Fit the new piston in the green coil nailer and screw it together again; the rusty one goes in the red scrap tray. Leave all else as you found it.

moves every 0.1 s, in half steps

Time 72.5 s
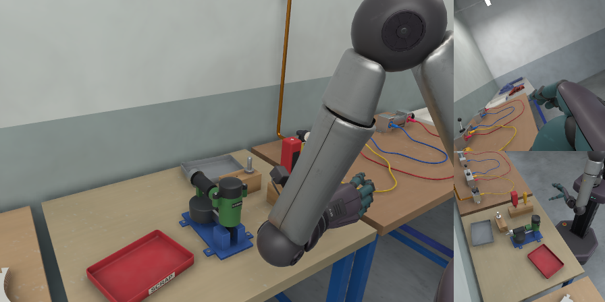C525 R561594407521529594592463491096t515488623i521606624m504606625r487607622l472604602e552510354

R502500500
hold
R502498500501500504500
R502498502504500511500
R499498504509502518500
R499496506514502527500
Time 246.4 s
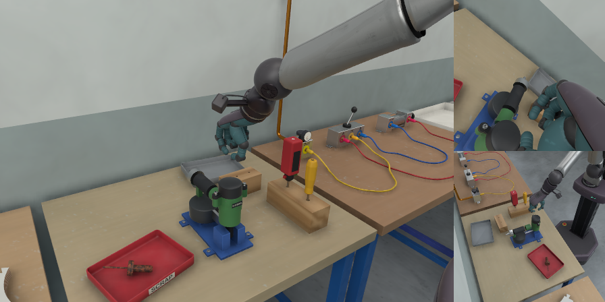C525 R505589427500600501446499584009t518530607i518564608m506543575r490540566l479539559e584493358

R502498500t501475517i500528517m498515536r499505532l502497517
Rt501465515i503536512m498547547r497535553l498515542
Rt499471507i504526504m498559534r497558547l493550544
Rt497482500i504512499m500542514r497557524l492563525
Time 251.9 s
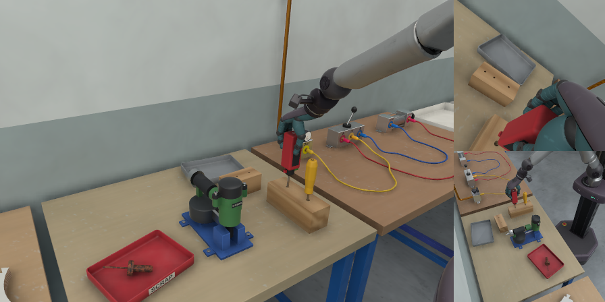C525 R548600473498600499446500584036t516522624i521572626m504572625r488572622l472567610e604502386

R500372498e517472456
R499372496e515474458
R495366493500498498500t500535488e509476457
R492362489
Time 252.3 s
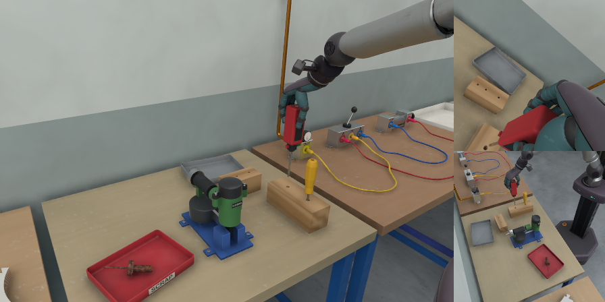C525 R548579473498600499446500584036t515522624i520572626m504572626r487572622l472567610e606498378

R480360476502496498500t500534488
R466366462i500479494
R445386442502498498500
R425414425502498498500
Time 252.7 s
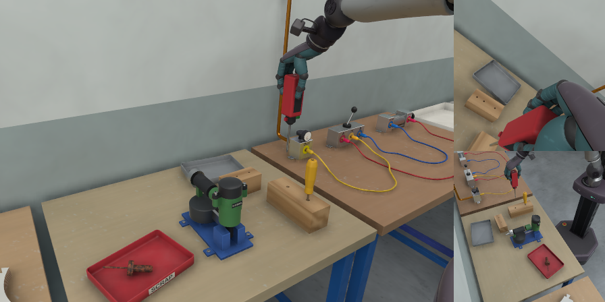C525 R543558468499600500445500583036t515521624i521572626m504572626r487572622l472567610e605494370

R409446410
R400470403502498498500
R397486398500496498500
R397492396
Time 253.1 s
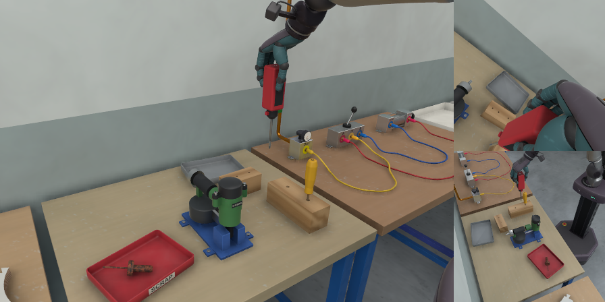C525 R527551453500600501444500583036t515521624i521572626m504572626r487572622l472567610e601491363

R397496396500498498500
R397496396502498498500
R397498396502498498500
R397498398502498498500
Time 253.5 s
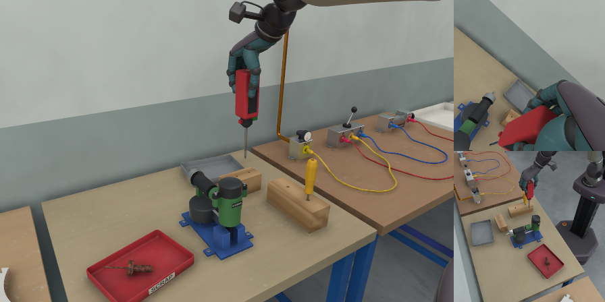C525 R510551436502600501442500582036t515521624i521572626m504572626r487572622l472567610e596491359

R399508400502498498500e461506502
R400522403502496498500
R411550411
R425578423500496498500
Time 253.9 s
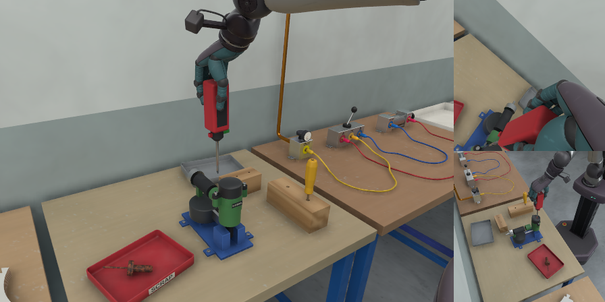C525 R493555421503600503441500581036t515521624i521572626m504572626r487572622l472567610e589492359

R446606445
R465626464500498498500
R479636478502498498500
R488640484502498498500
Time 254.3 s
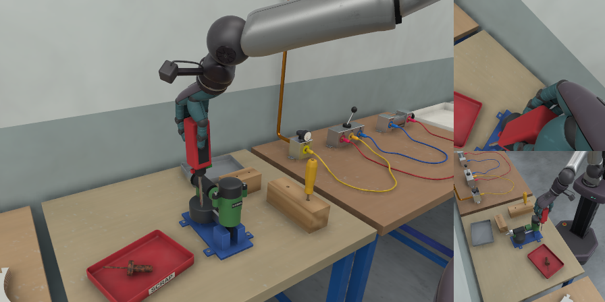C525 R485574414504600503440500580036t515521624i521572626m504572626r487572622l472567610e581495361

R494628487502498498500
R496612489502498498500
R497576493e466520513
R501542496
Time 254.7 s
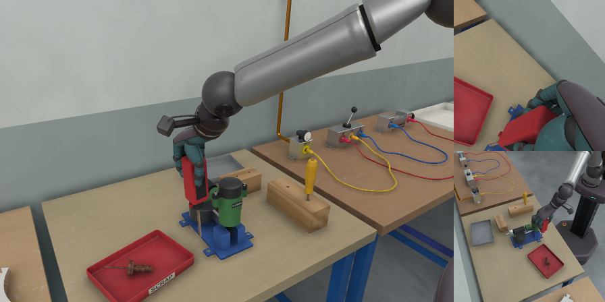C525 R484592412505600504440500580036t515521624i521572626m504572626r487572622l472567610e573499363

hold
hold
hold
hold
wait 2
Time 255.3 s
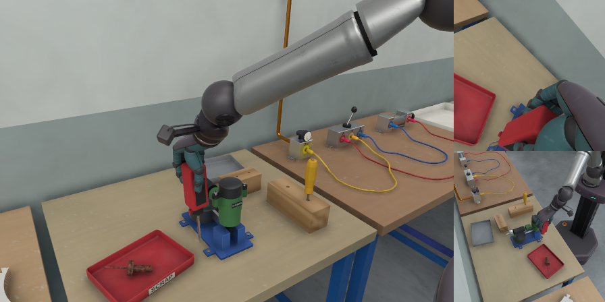C525 R484596412505600504439500579036t515521624i521572626m504572626r487572622l472567610e572499363

R502494502
hold
hold
hold
R513498506500496500500
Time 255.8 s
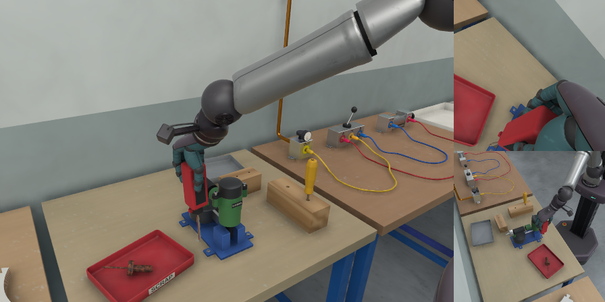C525 R484596412505600504439500580036t515521624i521572626m504572626r487572622l472567610e572499364

R522498512500492500500
R528498517
R526496516
R522498516
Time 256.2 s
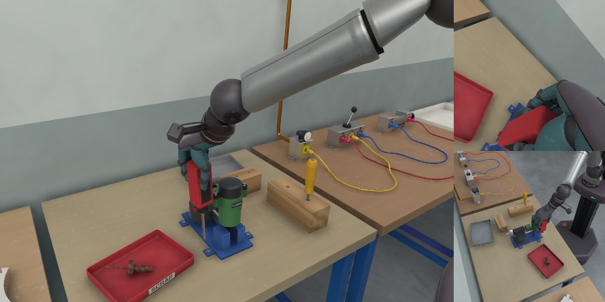C525 R487596414505600504437500577036t515521624i521572626m504572626r487572622l472567610e575498364

R520498513
R516498511500500498500
hold
hold
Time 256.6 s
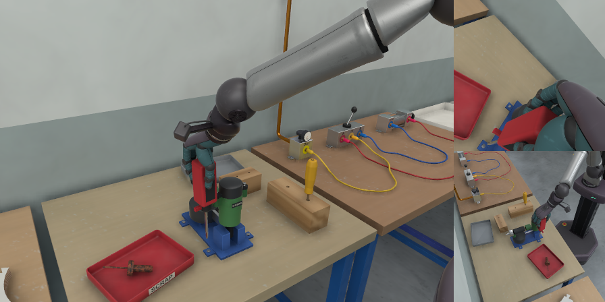C525 R489596415505600504437500577036t515521624i521572626m504572626r487572622l472567610e576498365

hold
hold
R491480492
R482460487
R482426485500502502500
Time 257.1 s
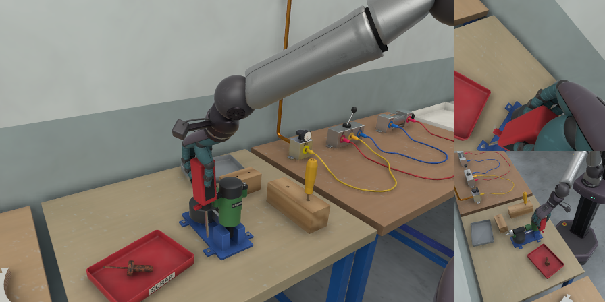C525 R488594415506600504437500577036t514521624i521572626m504572626r487572622l472567610e576498364

R489400490
R498378498497502504500
R504368501497502504500
R506364503495502505500
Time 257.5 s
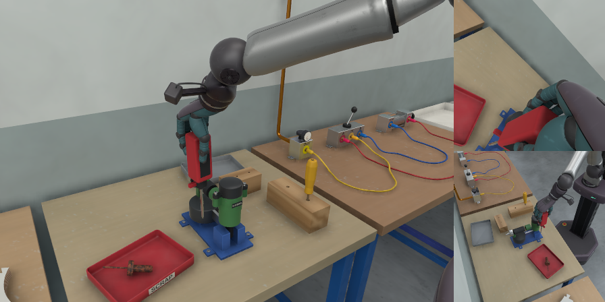C525 R486577414504600503438500578036t514521624i521572626m504572626r487572622l472567610e582495362

R509372506495502505500
R522402516
R534438526497502504500
R549478536497502504500
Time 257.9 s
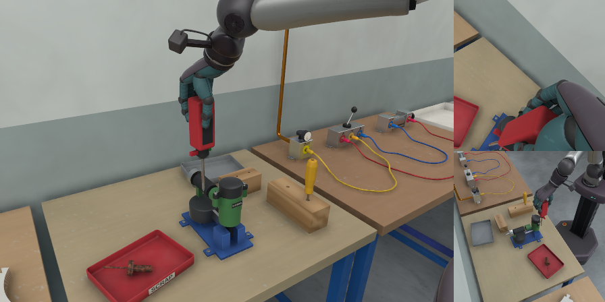C525 R488561415502600501438500579036t514521624i521572626m504572626r487572622l472567610e587492359

R552500539
R542508529500502502500
R524504516500502502500
hold
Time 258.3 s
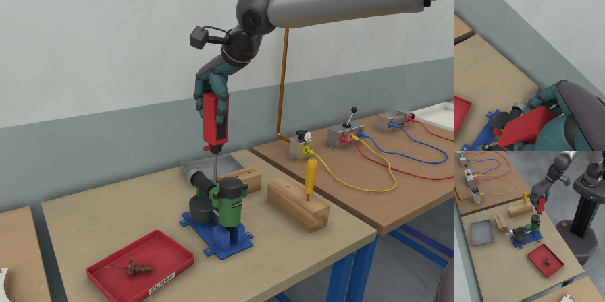C525 R495560421500600500439500579036t514521624i521572626m504572626r487572622l472567610e591491359

hold
hold
R504508499t502534488i499480494m500489496
R504518499
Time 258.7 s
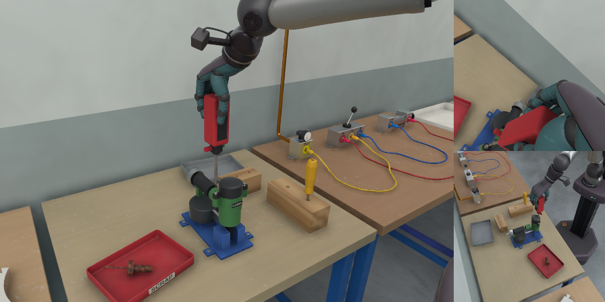C525 R495561421500600500440500580036t514521624i521572626m504572626r487572622l472567610e591491359

R504524499e500504510
R504522501
R504520501
R504516501t502535487i500479494
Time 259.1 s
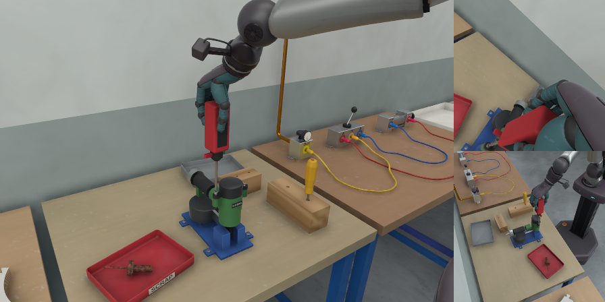C525 R495565421500600500439500580036t514521624i520572625m504572625r487572622l472567610e591492360

hold
R504512499
Rt503538486i500478493m500489496
Rt503539485m500488496
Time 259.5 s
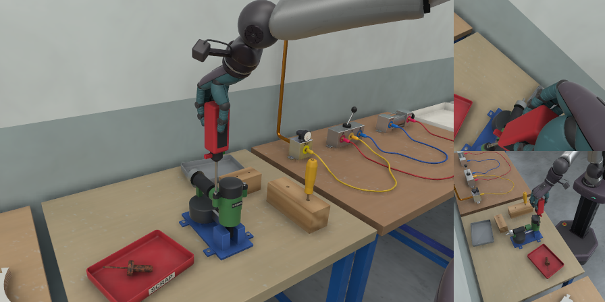C525 R495565421499600500439499580036t514521624i521571625m504572625r487572622l472567610e591492360

R504510501r501494498
Rt503540485i499478493
hold
hold
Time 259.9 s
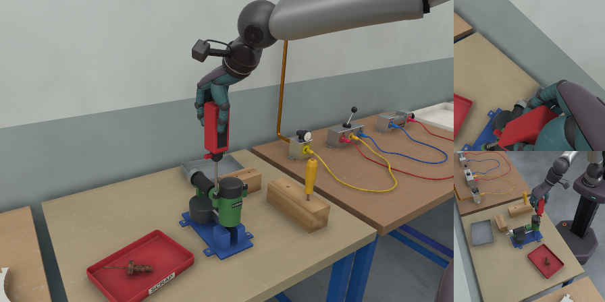C525 R495565421499600500439499580036t514521624i522571625m504572625r488572621l472567610e591492360

hold
hold
R504510501
Rr500495499
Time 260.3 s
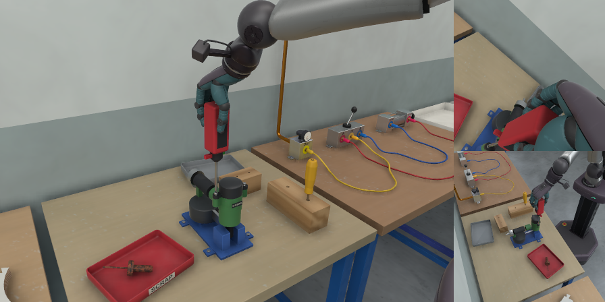C525 R495565421499600500439499580036t514521624i521571625m504572625r488572621l472567610e591492360

hold
hold
R504510499
hold
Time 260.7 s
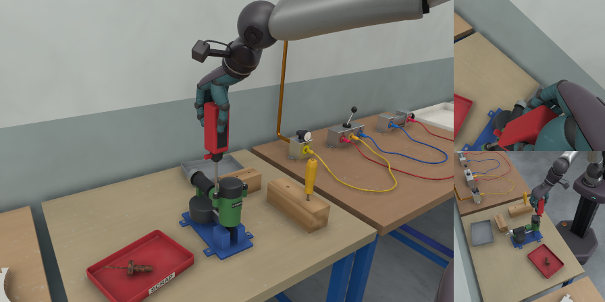C525 R495565421499600500439499580036t514521624i521571625m504572625r488572621l472567610e591492360

hold
R504512501
hold
hold
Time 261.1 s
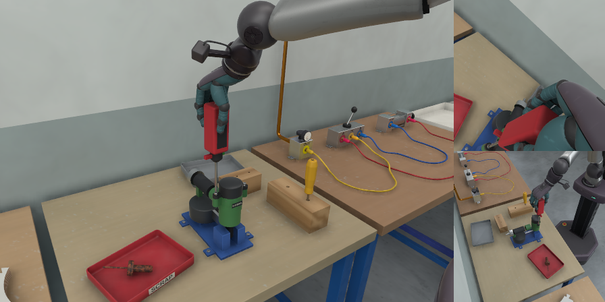C525 R495566421499600500439499580036t514521624i521571625m504572625r488572621l472567610e590492360

hold
hold
hold
hold
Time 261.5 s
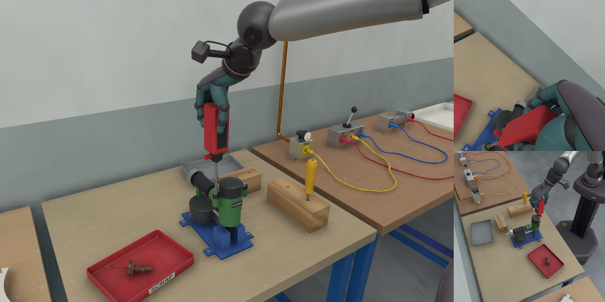C525 R495566421499600500439499580036t514521624i521571625m504572625r488572621l472567610e590492360

hold
hold
R506512501
hold
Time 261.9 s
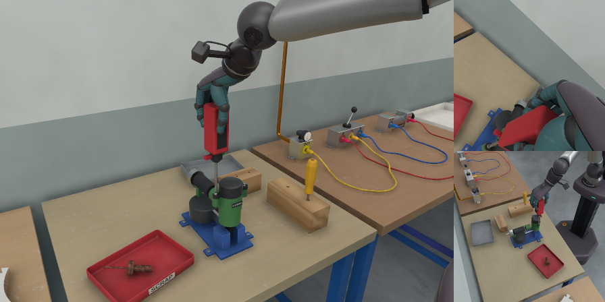C525 R495566421499600500439499580036t514521624i521571625m504572625r488572621l472567610e590492360

hold
hold
hold
hold
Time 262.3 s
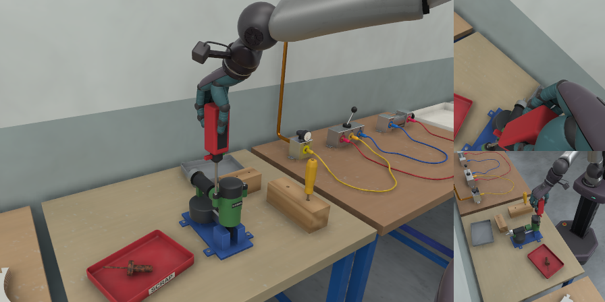C525 R495566421499600500439499580036t513521624i522571625m504572625r488573622l472567610e590492360

R504512499
R504512501t506539485
Rt511540485i498481494r501493498
Rt517540486i498485496
